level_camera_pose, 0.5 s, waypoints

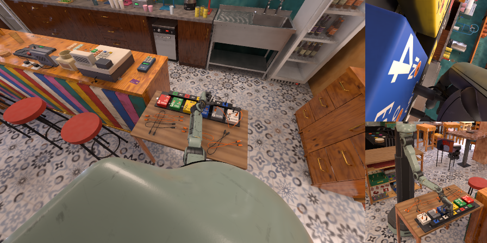R 247 741 707, 88 35 33, -35 1 94, 7, tips 23 37 128, 24 75 129, 8 52 88, -13 49 78. Base. Head 38 57. Camera 817, 0 84 55, 100 0 0
R562685427588535533465501594007t500500500i500500500m500500500r500500500 B500500500 E500500

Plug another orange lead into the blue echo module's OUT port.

R554672424576558528465500594011t500497502i500503501m499500502r500500501 E499500
